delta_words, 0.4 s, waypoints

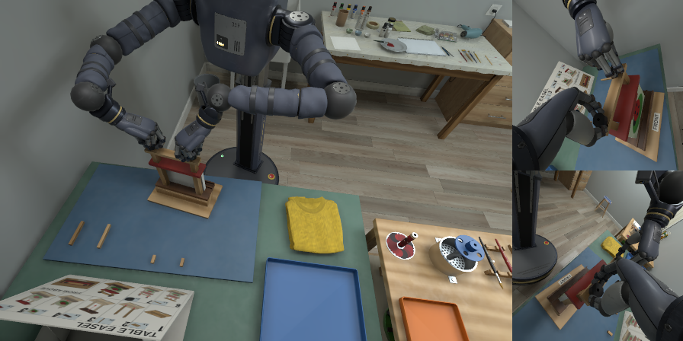R -304 625 567, -1 100 0, 100 1 7, 20, tips 15 30 124, 24 64 125, 7 66 125, -9 40 60, -21 39 54. L -166 625 529, 0 100 0, 87 0 50, 20, tips 16 -29 124, 24 -63 125, 7 -65 125, -9 -40 60, -21 -40 55. Base. Camera 922, 5 80 60, 100 -6 0

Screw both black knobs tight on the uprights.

R right 0 cw 36 close 15t503522492i499490497m499486495r499501497l500501498 L right 1 near 2 cw 36 close 14t499486496i498507498m499508497r499500497l500499497 B500500500
